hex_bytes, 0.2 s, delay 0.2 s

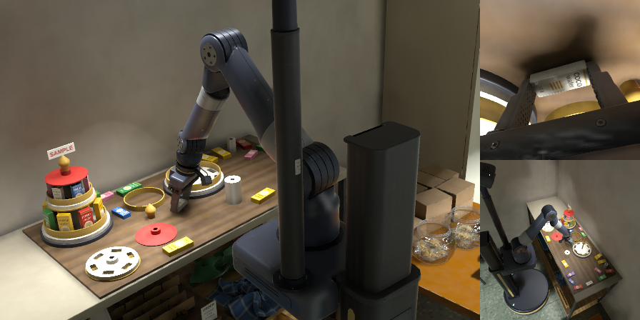R -240 864 1583, -27 96 13, -42 0 -91, 61. Base. Camera 890, -3 42 91, 100 6 0

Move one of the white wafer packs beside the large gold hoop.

7F880180180080080053B800800800
